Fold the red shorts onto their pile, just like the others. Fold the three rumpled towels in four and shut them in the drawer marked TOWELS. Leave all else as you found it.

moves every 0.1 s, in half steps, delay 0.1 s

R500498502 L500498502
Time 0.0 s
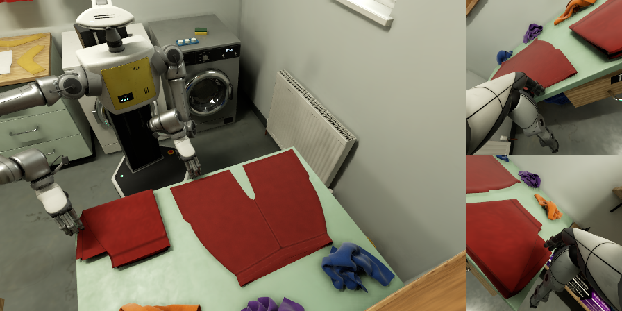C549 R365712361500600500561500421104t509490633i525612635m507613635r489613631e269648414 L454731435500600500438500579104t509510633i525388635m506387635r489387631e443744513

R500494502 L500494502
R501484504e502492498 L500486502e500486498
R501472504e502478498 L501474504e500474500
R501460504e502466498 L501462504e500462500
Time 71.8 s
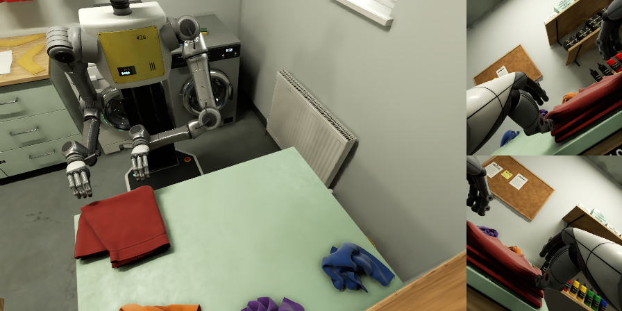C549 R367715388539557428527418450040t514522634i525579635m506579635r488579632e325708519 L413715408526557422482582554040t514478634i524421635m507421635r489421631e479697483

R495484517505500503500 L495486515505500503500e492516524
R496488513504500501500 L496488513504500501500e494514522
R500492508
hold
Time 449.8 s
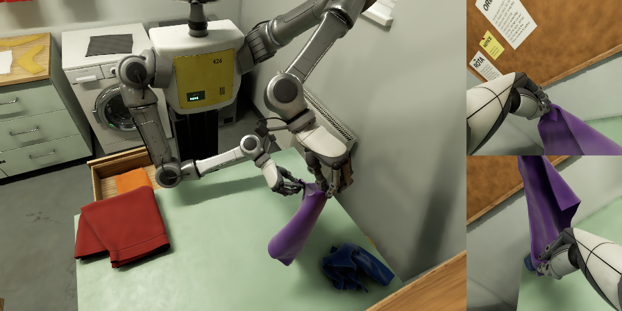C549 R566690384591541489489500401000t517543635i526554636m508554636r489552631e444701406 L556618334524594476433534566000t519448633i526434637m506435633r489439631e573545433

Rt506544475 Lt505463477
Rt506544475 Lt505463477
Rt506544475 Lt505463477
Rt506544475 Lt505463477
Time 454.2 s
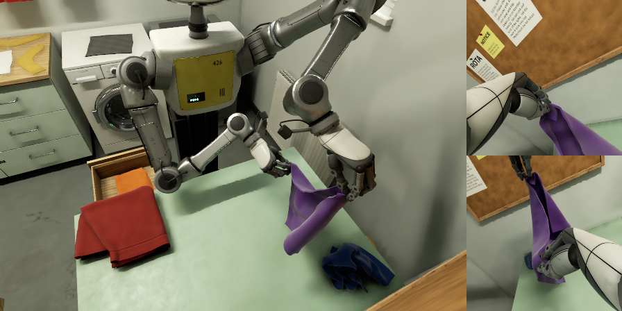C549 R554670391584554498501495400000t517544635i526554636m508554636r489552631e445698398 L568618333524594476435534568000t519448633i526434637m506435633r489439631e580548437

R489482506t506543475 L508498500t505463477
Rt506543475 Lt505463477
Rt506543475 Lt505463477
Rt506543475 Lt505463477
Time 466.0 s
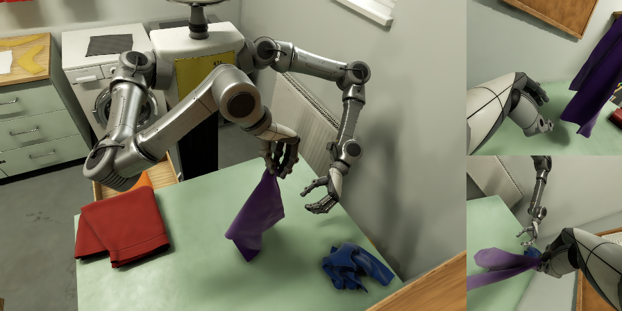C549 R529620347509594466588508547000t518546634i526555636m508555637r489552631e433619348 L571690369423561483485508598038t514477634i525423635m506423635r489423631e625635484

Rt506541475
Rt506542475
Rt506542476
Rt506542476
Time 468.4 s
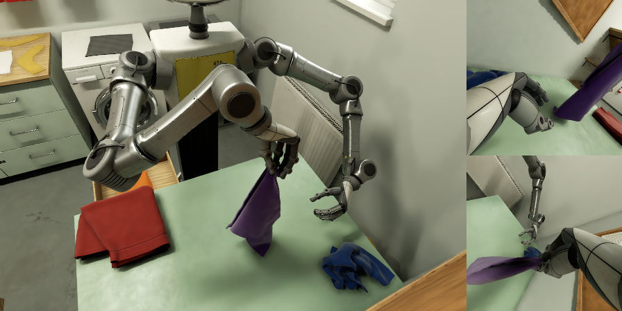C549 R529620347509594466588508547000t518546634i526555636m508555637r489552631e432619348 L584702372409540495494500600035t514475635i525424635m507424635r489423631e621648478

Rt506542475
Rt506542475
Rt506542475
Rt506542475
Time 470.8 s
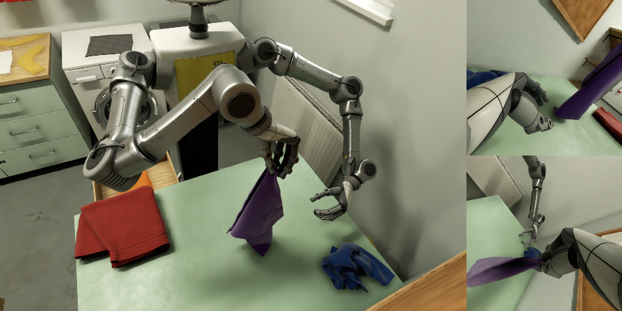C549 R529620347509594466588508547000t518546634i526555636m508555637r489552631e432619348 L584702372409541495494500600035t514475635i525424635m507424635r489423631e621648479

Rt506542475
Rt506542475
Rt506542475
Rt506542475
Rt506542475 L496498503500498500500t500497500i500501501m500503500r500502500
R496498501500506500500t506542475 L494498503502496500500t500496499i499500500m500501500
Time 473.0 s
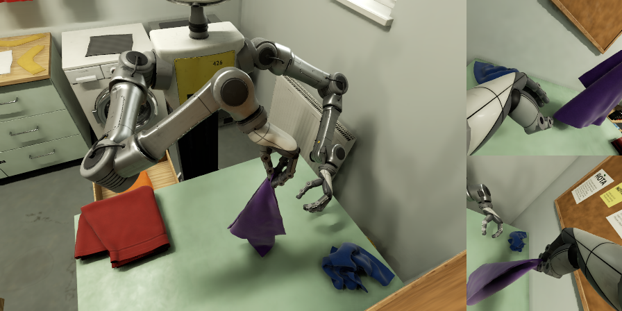C549 R527618341499597475599497484000t518546634i526555636m508555637r489552631e431620347 L572702376417541462458500591030t515472634i524426635m507426636r489425631e616660502

R494498491503528495500t506542475 L477498507498486500500
R495498493503528495500t506542475 L477500507498484500500
R495498493501526496500t506542475 L475500509500484500500
R495496493501526494500t506542475 L473498509500484500500
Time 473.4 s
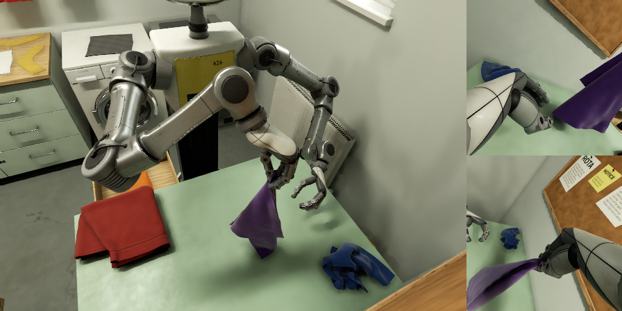C549 R527618339498598478594495466000t518546634i526555636m508555637r489552631e432620348 L568702377421541453449500586030t515472634i524426635m507426636r489425631e611668508

R495498493499528494500t506542475 L473498507498484500500
R494500491499528494500t506542475 L473502505498484500500
R494498491499526494500t506542475 L473502505498484502500
R494498491499526494500t506542475e508494500 L473500507498484502500
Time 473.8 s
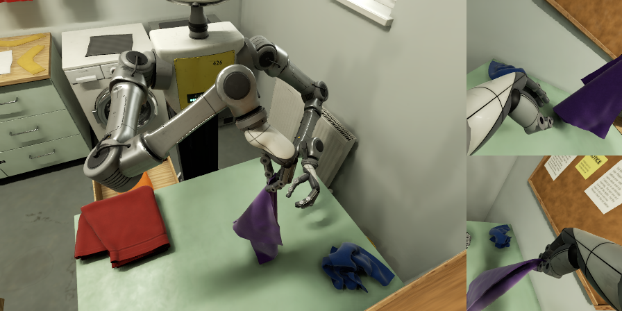C549 R526618338498598479586491450000t518546634i526555636m508555637r489552631e433620348 L564702378427540445440500580030t515472634i524426635m507426636r489425631e603678512

R495498493499528494500t506542475e498476498 L473502507498482500500
R495498493499528496500t506542475e496470499 L471502506498482500500
R494496491499528494500t506542475e500474498 L471502506498484500500
R494498491499526494500t506542475e498478498 L468502504500484500500
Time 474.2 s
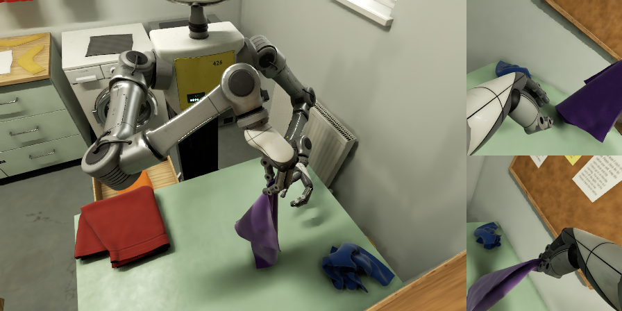C549 R526618335497598479573488433000t518546634i526555636m508555637r489552631e433616348 L559703379435539435430500571030t515472634i524426635m507426636r489425631e592688516

R494498491499526494500t506542475e496466501 L470504504500484500500
R495498493499528494500t506542475e496460501 L468502504498484502500
R495498493501528494500t506542475e496464501 L468502504498484502500
R495496495501526494500t506542475e498462502 L468502504498484500500
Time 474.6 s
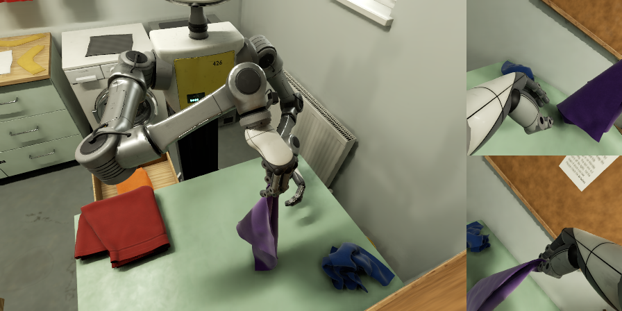C549 R525619333497598479558485420000t518546635i526555636m508555637r489552631e432610348 L553704380442539428422500563030t515472634i524426635m507426636r489425631e579698517

R495496495499526494500t506542475e501460504 L468504504498484500500
R495498495499528494500t506542475e505460505 L470502502498482500500
R495500495499528496500t506542475e509460506 L470502502500480500500
R495500497497528496500t506542475e512458508 L467500500500480500500
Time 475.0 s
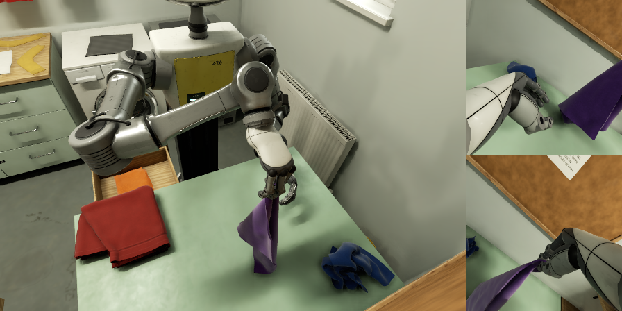C549 R525618332497598480540482410000t518546635i526555636m508555637r489552631e432601348 L548705380451537421415500553030t515472634i524426635m507426636r489425631e564705518

R496502499497528496500t506542475e510460508 L465502501500478500500
R498504498497526496500t506542475e514462509 L463502499500478500500
R498506498497526496500t506542475e516462511 L463502499500480500500
R498508498500526498500t506542475e516464511 L467502498500480500500e430512485
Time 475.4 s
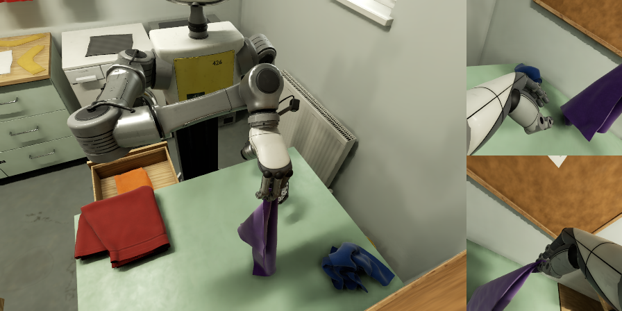C549 R524619331496598479521480404000t518546635i526555636m508555637r489552631e434593350 L542705380464538415408500539030t515472634i524426635m507426636r489425631e544711516

R498506500500522498500t506542475e516468511 L471502499500482500500e448508484
R498504500498518498500t506542475e514474509 L475500499498486500500e467504486
R498502502498512498500t506542475 L484500499498492500500e484504489
R498498502t506542475 L492498500500496500500e496502493
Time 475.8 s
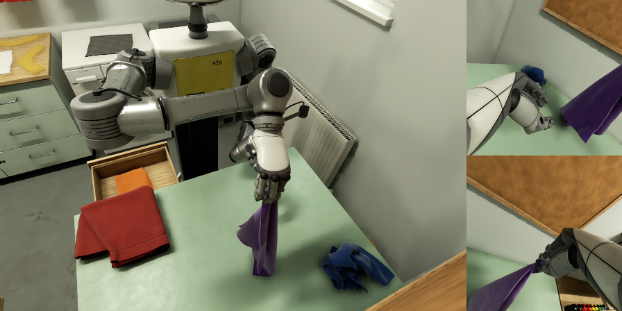C549 R524621330494598479506479402000t518546635i526555636m508555637r489552631e437586352 L536706379475538411404500527030t515472634i524426635m507426636r489425631e532713514

R498498502500502500500t506542475
Rt506542475 L498498502
Rt506542475
Rt506542475
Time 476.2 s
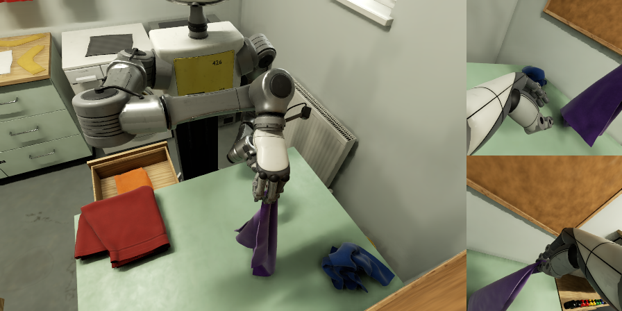C549 R524621330494597479503479402000t518546635i526555636m508555637r489552631e438585352 L535706379477538410403500525030t515472634i524426635m507426636r489425631e531713513

Rt506542475
Rt506542475
R499498504t506542475
Rt506542475
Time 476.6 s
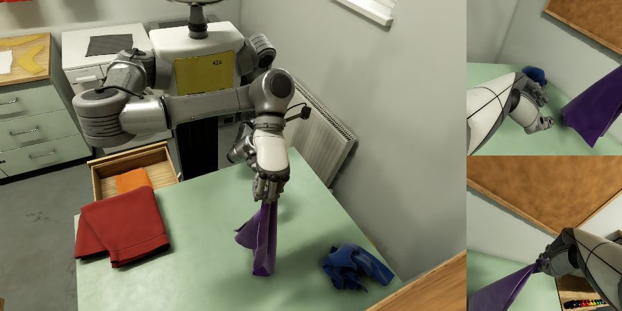C549 R524621330494597479503479402000t518546635i526555636m508555637r489552631e438586352 L535706379477538410403500525030t515472634i524426635m507426636r489425631e531713513

Rt506542475
Rt506542475
Rt506542475
Rt506542475
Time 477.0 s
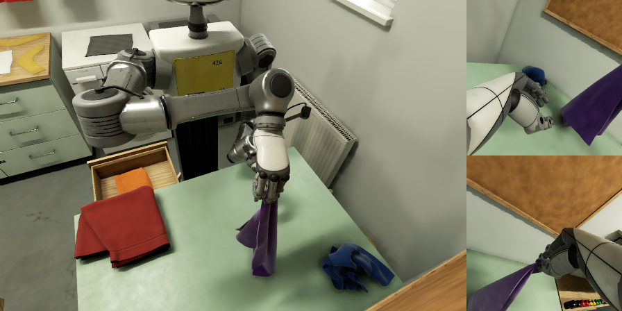C549 R524621330494597479503479402000t518546635i526555636m508555637r489552631e438586352 L535706379477538410403500525030t515472634i524426635m507426636r489425631e531713513

Rt506542475
Rt506542475
Rt506542475
Rt506542475
Rt506542475
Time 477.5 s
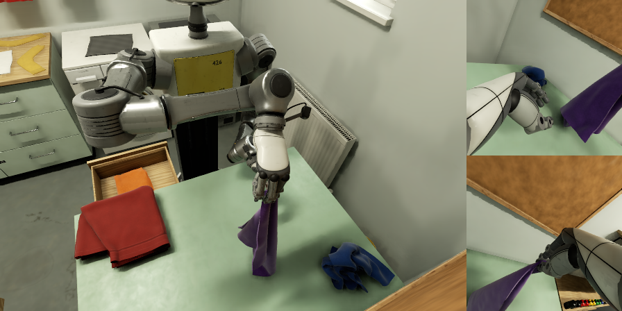C549 R524621330494597479503479402000t518546635i526555636m508555637r489552631e438586352 L535706379477538410403500525030t515472634i524426635m507426636r489425631e531713513

Rt506542475 Le543500492
Rt506542475 Le594496480
Rt506542475 Le624490468
Rt506542475 Le628482459
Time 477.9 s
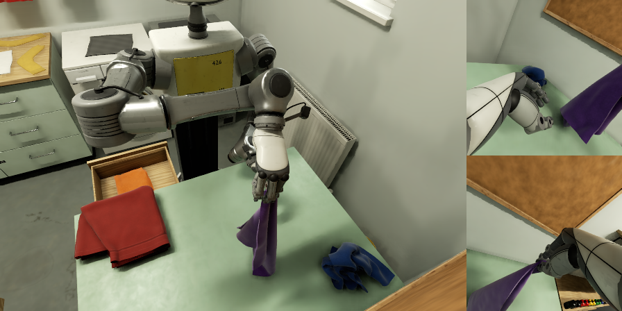C549 R524621330494597479503479402000t518546635i526555636m508555637r489552631e438586352 L535706379477538410403500525030t515472634i524426635m507426636r489425631e540713512

Rt506542475 Le623474451
R498496502t506542475 L498498500e617468442
Rt506542475 Le610462436
Rt506542475 Le603456431
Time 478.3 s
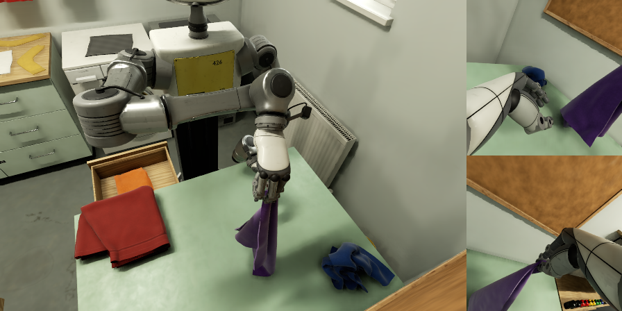C549 R524621330494597479503479402000t518546635i526555636m508555637r489552631e438585352 L535706379477537410403500524030t515472634i524426635m507426636r489425631e564708503

Rt506542475 L496498499t499503500i500497500m500497500r500497500e582458431
Rt506542475 L487500496502496500500e537480442
Rt506542475 L472500493500492500500e491504453
Rt506542475 L457498490500488500500e455524460
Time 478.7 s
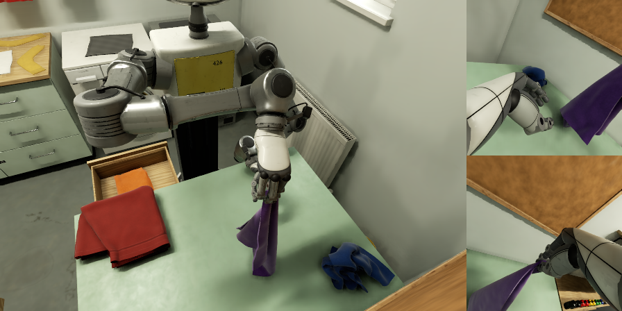C549 R524621330493597479503479402000t518546635i526555636m508555637r489552631e438585352 L534706379479537410403500522035t514475634i524424635m507424636r489423631e580701490

Rt506542475 L448498486500486500500e433532458
Rt506542475 L446500484502484500500e420534457
Rt506542475 L446502482502482500500e416530455
Rt506542475 L448502482500480500500e414526456
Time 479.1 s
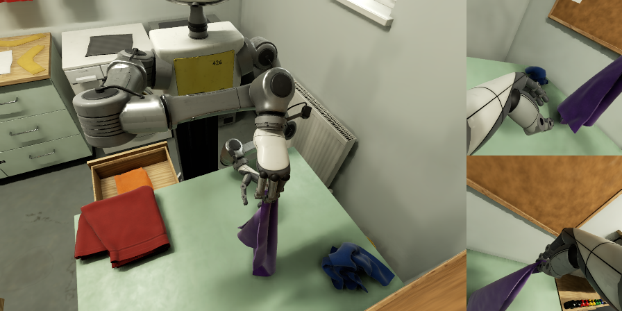C549 R524621330493597479503479402000t518546635i526555636m508555637r489552631e438585353 L526706376487537408401500514036t514475634i524423635m507423636r489422631e567707482

Rt506542475 L448500482500480500500e416520457
Rt506542475 L450500483500480500500e419514459
Rt506542475 L452502483500480500500e421508460
Rt506542475 L456502482500480500500e423504460
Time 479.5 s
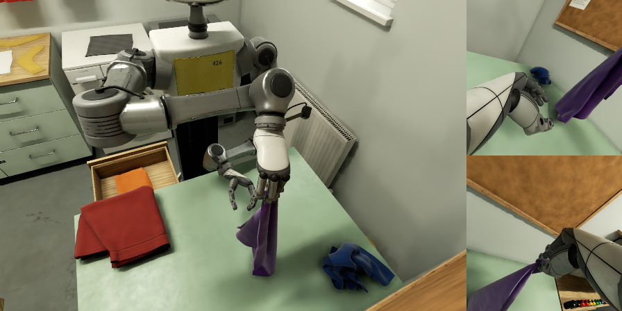C549 R524621330493597479503479402000t518546635i526555636m508555637r489552631e438585353 L516707372501537407400500499036t514475634i524423635m507423636r489422631e550711473

Rt506542475 L459500476500478500500e423498458
Rt506542475 L462502465500478502500e424492446
Rt506542475 L467502456500478502500e438482431
Rt506542475 L478502451500478500500e454474421
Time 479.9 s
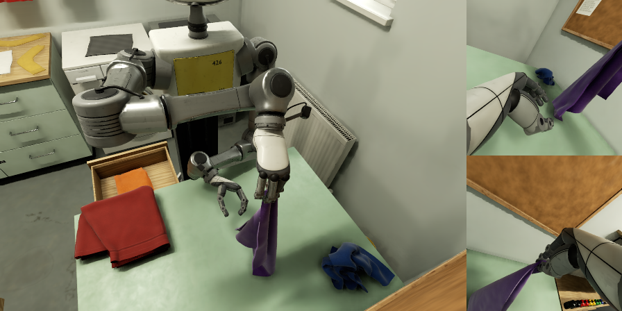C549 R524621330494597479503479402000t518546635i526555636m508555637r489552631e438585352 L508707366515537408401500483036t514475634i524423635m507423636r489422631e534711464

Rt506542475 L493502453500480500500e473470424
Rt506542475 L511502461502488500500e501474441
Rt506542475 L525500471e528480456
Rt506542475 L537500479e539486472
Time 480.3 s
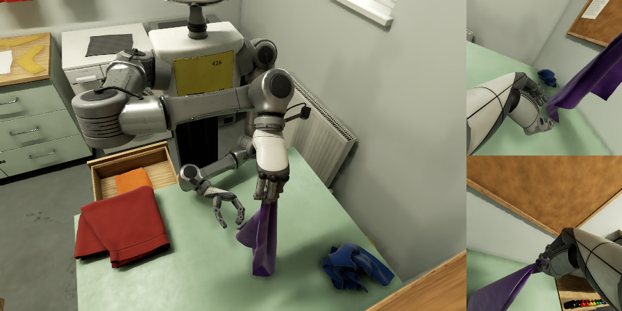C549 R524621330494597479503479402000t518546635i526555636m508555637r489552631e438585353 L506708357528537411405500470036t514475634i524423635m507423636r489422631e528706450

Rt506542475 L542500486500500502500e529496494
Rt506542475 L539500490e513506512
Rt506542475 L531500494e501510518
Rt506542475 L516500499e498506513
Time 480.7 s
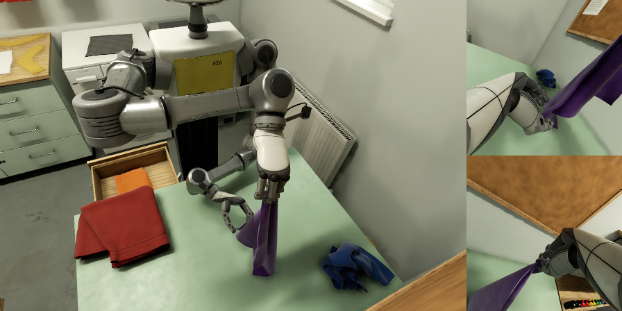C549 R524621330494597479503479402000t518546635i526555636m508555637r489552631e438585353 L514709352528538412405500470036t514475634i524423635m507423636r489422631e533705448

Rt506542475
Rt506542475
Rt506542475
Rt506542475
Rt506542475
Rt506542475
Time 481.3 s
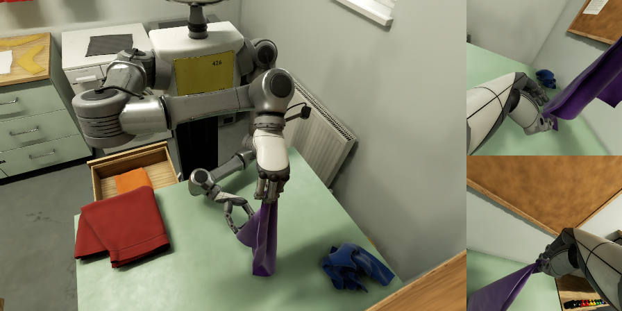C549 R524621330494597479503479402000t518546635i526555636m508555637r489552631e438585352 L516709352528538412405500470036t514475634i524423635m507423636r489422631e533706450

Rt506542475
Rt506542475
Rt506542475
Rt506542475
Rt506542475
Rt506542475
Rt506542475 Lt500499500m500501500
Rt506542475 Lt501496500i500504500m500505499r500503500
Rt506542475 Lt501495500i500505500m500506499r500504500
Rt506542475 Lm500505500
Rt506542475 Lt500497500i500505500m500504500r500504500
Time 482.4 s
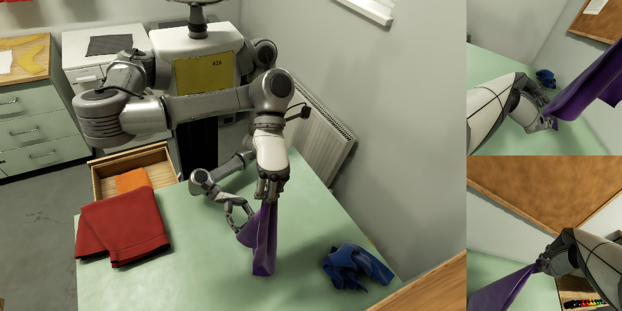C549 R524621330494597479503479402000t518546635i526555636m508555637r489552631e438585352 L516709352528538412405500470028t515471634i524427635m507428635r489425631e533706450

Rt506542475 Lt500497500i500505500m500504500r500504500
Rt506542475 Li500505500m500505500r500504500
Rt506542475 Lt500497500i500505500m500505500r500504500
Rt506542475 Lt500497500i500505500m500504500r500504500
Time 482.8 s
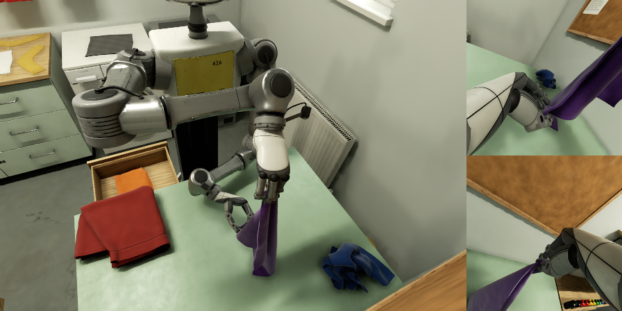C549 R524621330494597479503479402000t518546635i526555636m508555637r489552631e438585352 L516709352528538412405500470019t515468634i524433635m507433635r489430631e533706450

Rt506542475 Lt500497500i500505500m500505500r500504500
Rt506542475 Lt500497500i500505500m500505500r500504500
Rt506542475 Lt501497500i500505500m500505500r500504500
Rt506542475 Lt501497500i500506500m500505500r500504500
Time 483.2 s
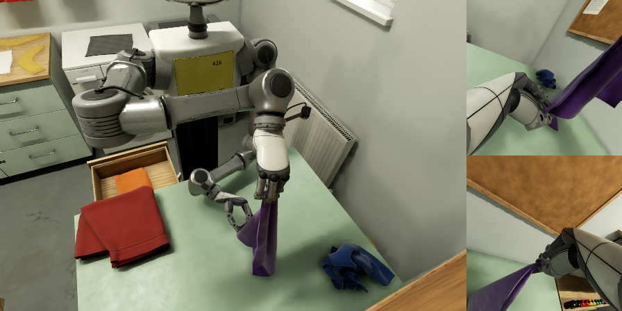C549 R524621330494597479503479402000t518546635i526555636m508555637r489552631e438585352 L516709352528538412405500470010t516465634i525439636m507439635r489435631e533706450

Rt506542475 Lt501496501i500506500m500505500r500504500
Rt506542475 Li500506499m500505500r500504500
Rt506542475 Lt501496500i500506499m500505500r500504500
Rt506542475 Lt501494500m500505500r500504500
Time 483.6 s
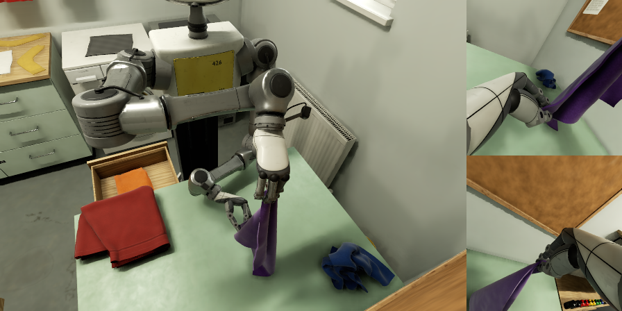C549 R524621330494597479503479402000t518546635i526555636m508555637r489552631e438585352 L516709352528538412405500470002t516462635i525444636m507444636r489439631e533706450

Rt506542475 Lt501493499r500504500
Rt506542475 Lt501494498r500505500
Rt506542475 Lt503476492i497513495m499509496r500506500
Rt506542475 Lt505461482i494521490m499513493
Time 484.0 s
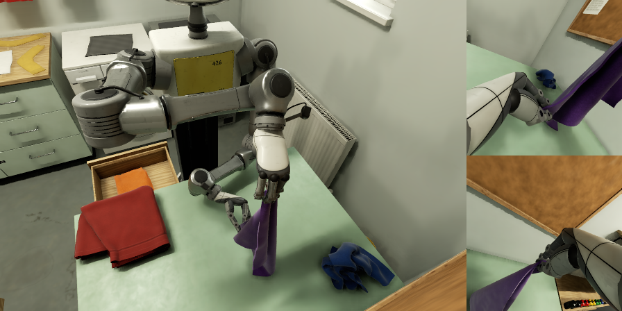C549 R524621330494597479503479402000t518546635i526555636m508555637r489552631e438585352 L516709352528538412405500470000t516462636i525446636m507446637r489444631e533706450

Rt506542475 Lt507453475i492525487m498516491
Rt506542475 Lt507454475
Rt506542475 Lt506455475
Rt506542475 Lt506455475
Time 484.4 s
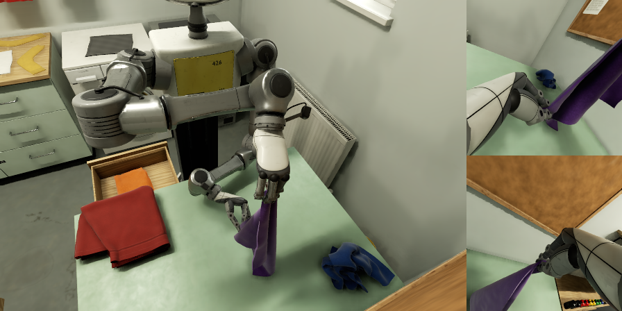C549 R524621330494597479503479402000t518546635i526555636m508555637r489552631e438585352 L516709352528538412405500470000t517459635i525448635m508446637r489449631e533706450

Rt506542475 Lt506455475
Rt506542475 Lt506455475
Rt506542475 Lt506455475
Rt506542475 Lt506455475
Rt506542475 Lt506455475
Rt506542475 Lt506455475
Rt506542475 Lt506455475
Rt506542475 L503498504t506455475
Rt506542475 Lt506455475
Rt506542475 Lt506455475
Rt506542475 Lt506455475
Rt506542475 Lt506455475
Rt506542475 Lt506455475
Rt506542475e500494502 L503498504500502500500t506455475
